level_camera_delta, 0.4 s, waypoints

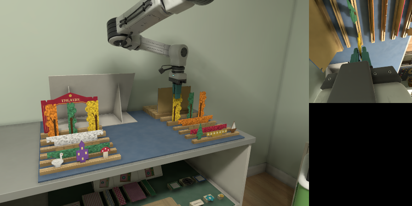R 122 260 1115, 0 100 0, 44 0 -90, 12. Base. Camera 427, 1 26 97, 100 -3 0

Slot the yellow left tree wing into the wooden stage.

R500499500500500500488 B500500500
